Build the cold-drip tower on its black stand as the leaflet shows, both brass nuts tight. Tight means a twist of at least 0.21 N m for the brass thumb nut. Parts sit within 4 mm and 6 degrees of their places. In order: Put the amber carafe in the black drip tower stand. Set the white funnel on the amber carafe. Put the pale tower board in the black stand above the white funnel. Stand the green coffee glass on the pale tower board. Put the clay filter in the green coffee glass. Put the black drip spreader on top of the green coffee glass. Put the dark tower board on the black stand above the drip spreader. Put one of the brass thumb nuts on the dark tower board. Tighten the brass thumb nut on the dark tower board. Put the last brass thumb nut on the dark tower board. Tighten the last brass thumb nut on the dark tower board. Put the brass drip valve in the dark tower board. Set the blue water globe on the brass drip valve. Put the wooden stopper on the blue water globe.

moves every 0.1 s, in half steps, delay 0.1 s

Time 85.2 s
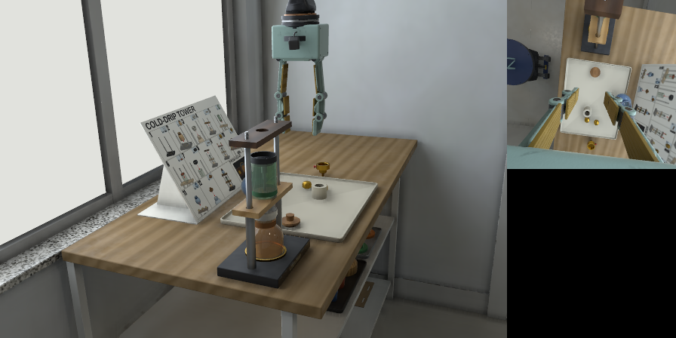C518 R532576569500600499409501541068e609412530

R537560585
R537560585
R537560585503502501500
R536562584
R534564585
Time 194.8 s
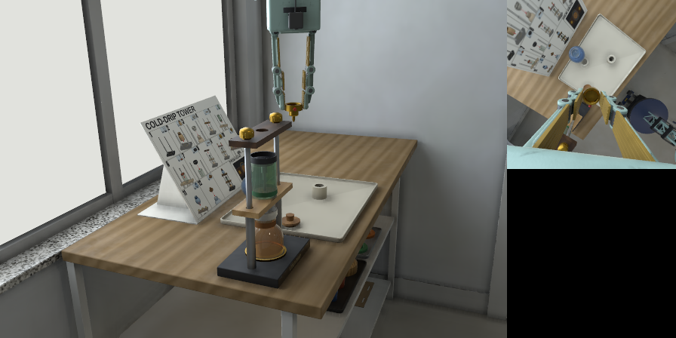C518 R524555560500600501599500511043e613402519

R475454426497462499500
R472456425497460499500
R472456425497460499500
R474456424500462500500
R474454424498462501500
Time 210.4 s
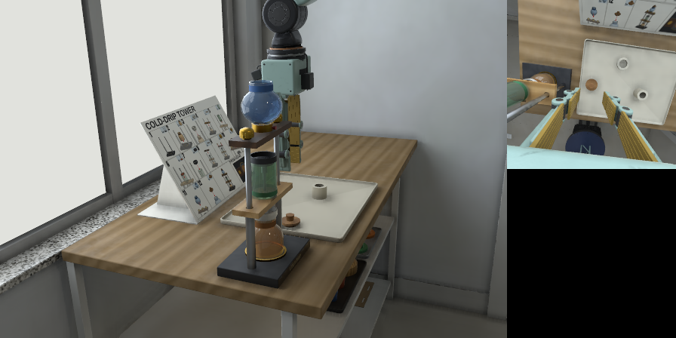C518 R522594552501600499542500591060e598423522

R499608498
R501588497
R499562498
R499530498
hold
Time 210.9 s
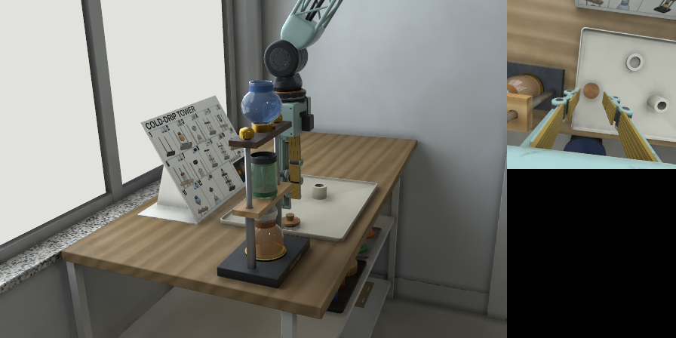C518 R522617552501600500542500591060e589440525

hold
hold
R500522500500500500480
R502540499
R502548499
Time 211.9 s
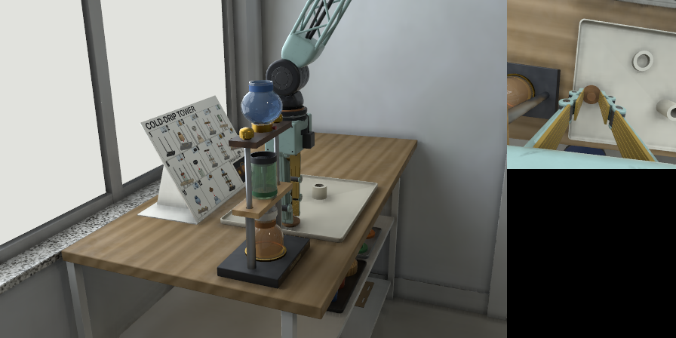C518 R522626552500600500542500591040e586446526

R500502500500500500475
hold
hold
hold
hold
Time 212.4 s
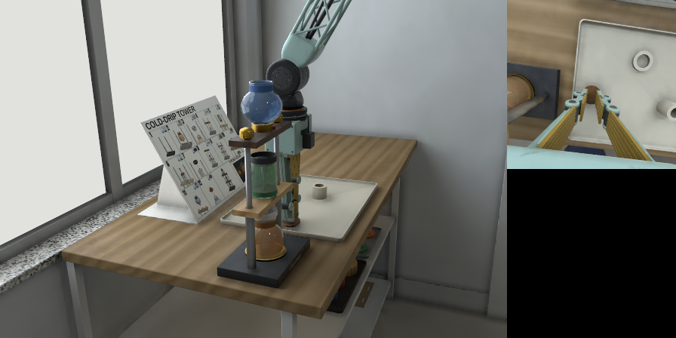C518 R522626552500600500542500591020e586446526

hold
R500496500
R500480500500500500492
R500462500
R500450500
R502456499
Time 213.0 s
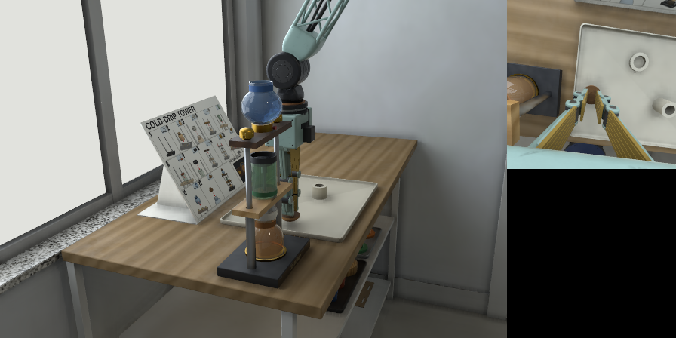C518 R522621552499600500542500591020e588443525

R500472500
hold
hold
hold
R500478500
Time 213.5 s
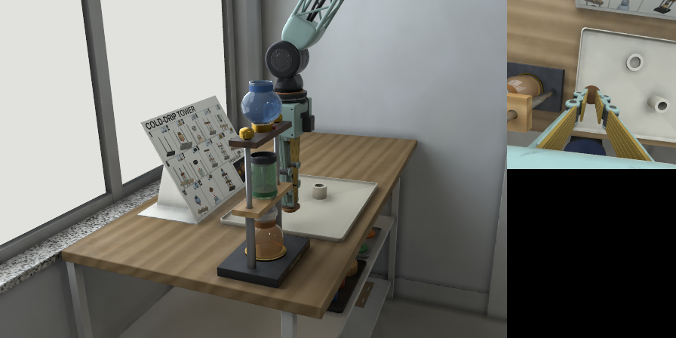C518 R522616552500600500542500591020e590439525

R500454500
R502422499
R500404500
R500390500
R500384500
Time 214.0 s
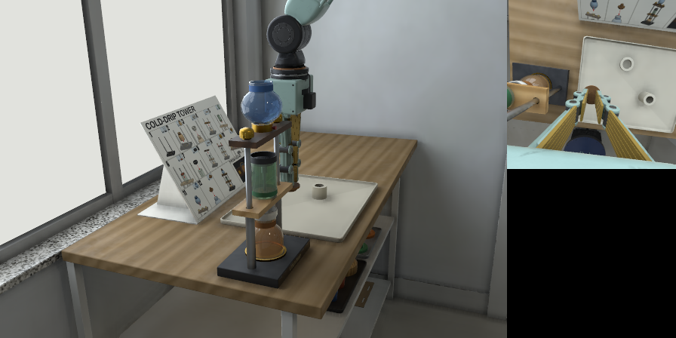C518 R522596552499600501542500591020e597425522

R499384498
R500384496
R499386494
R495386489
R492386484
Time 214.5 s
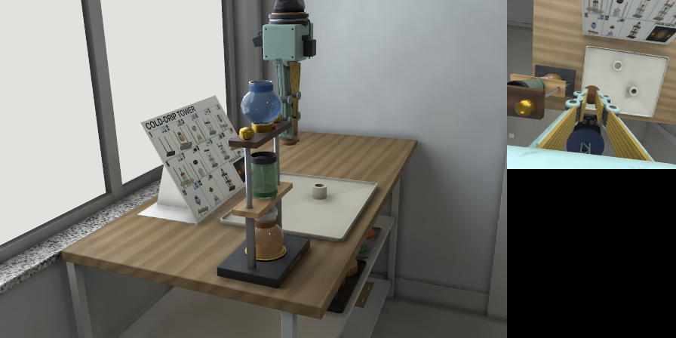C518 R521566551499600501542500591020e608407517

R490388476
R489390467
R484392458
R482398448
R477408437
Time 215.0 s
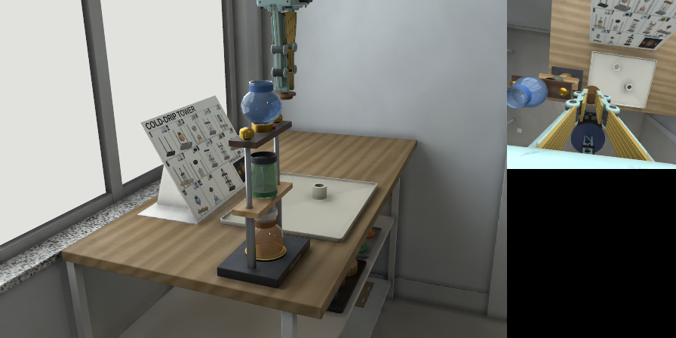C518 R518538542499600501542500591020e616395508

R470422422
R467434412
R464446405
R464458400
R468476407
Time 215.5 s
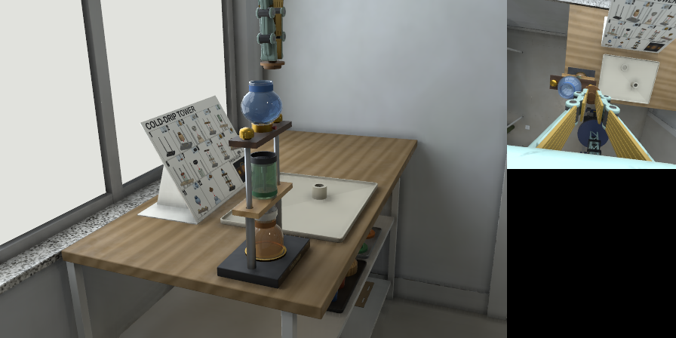C518 R510521519500600501542499591020e616392495

R471498419
R481520446
R488534470
R495526489
hold
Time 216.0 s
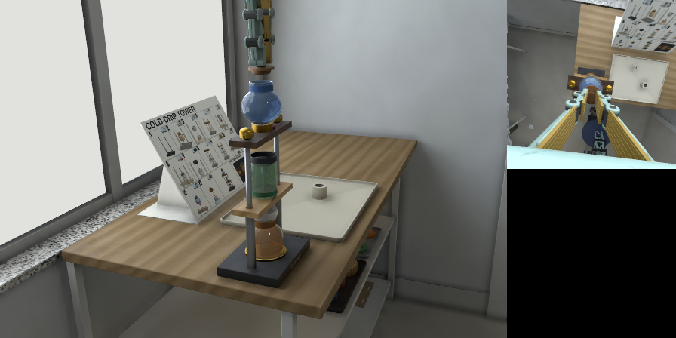C518 R505525507501600501542499591020e612394489

R500498500
hold
hold
hold
R500510500
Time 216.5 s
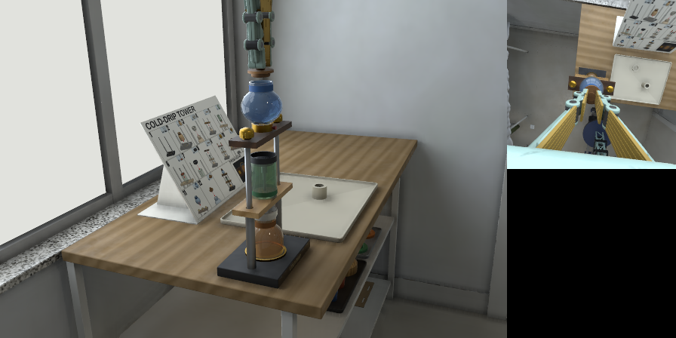C518 R505525507500600500542500591020e612394489

R500518500
R500524500
R502518499
R502510499
hold
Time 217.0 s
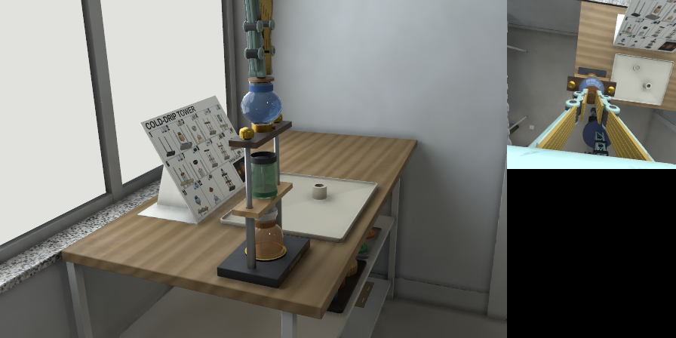C518 R505529507500600500542500591020e611395489

hold
R498500501500500500520
hold
hold
hold
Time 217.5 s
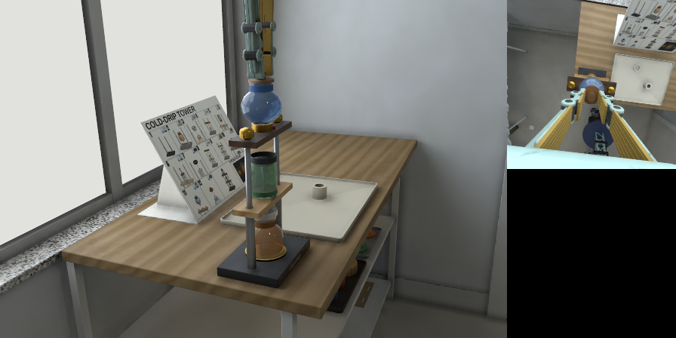C518 R505529507500600500542500591040e611396489

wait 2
R500482500500500500540
R502462499500500500540
R511442498500500500540
R524438497500500500540
R547446492500500500530
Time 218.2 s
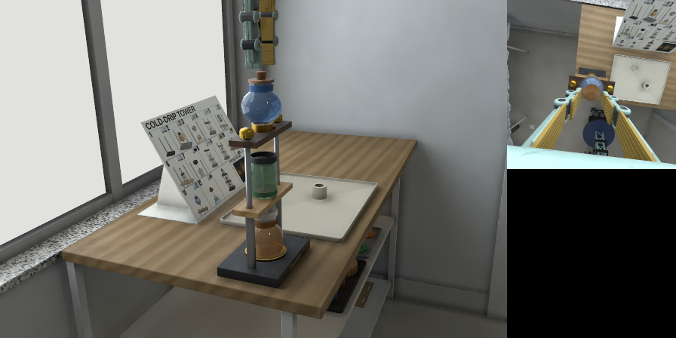C518 R506521506500600500542500591067e616391488

R568458488
R583474486
R586482487
R573488488
R553492491
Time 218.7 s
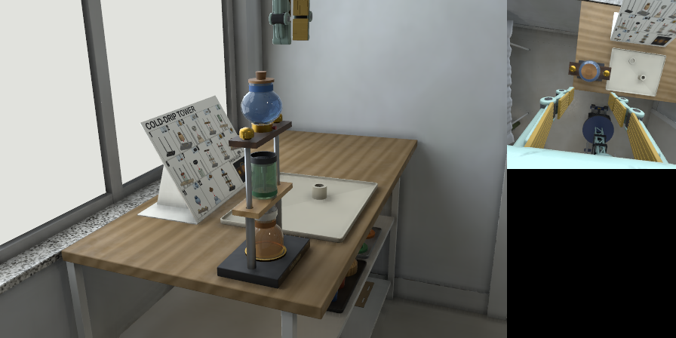C518 R525513503498600500542500591090e633376485

R526498496
hold
hold
hold
hold
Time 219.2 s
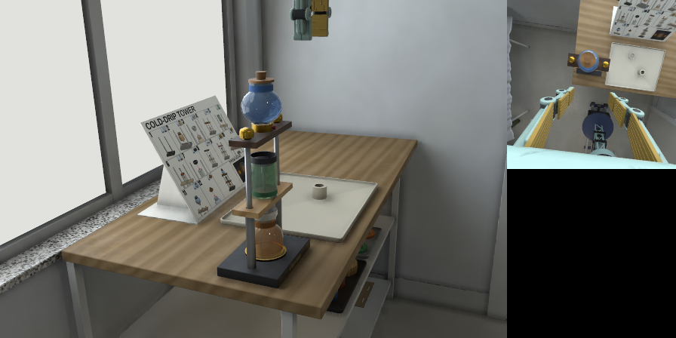C518 R530512502499600500542500591090e635375485

hold
hold
hold
hold
hold
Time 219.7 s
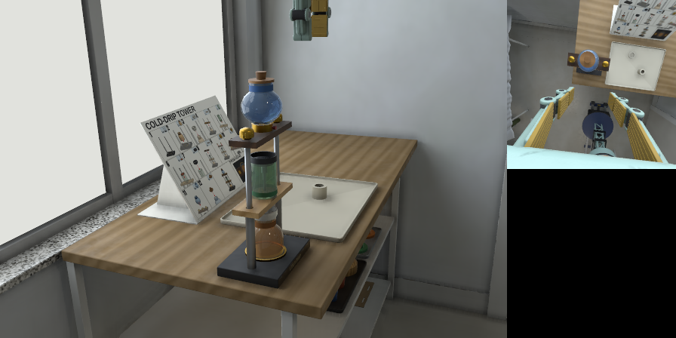C518 R530512502500600500542500591090e635375485

hold
hold
hold
